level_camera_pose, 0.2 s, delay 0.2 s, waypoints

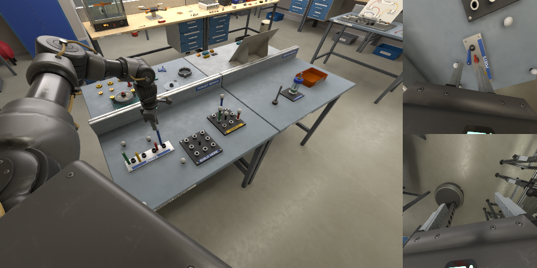R 603 404 -49, 0 100 0, 85 0 -52, 110. L -225 603 588, 0 100 -1, 1 -1 -100, 32. Base. Head 32 49. Camera 778, 0 75 66, 100 0 0
R651601238500600500585500448110 L444651397500600499501499400032 B500500500 E500500

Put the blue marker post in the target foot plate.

L444654397500600500500500400032 E495500
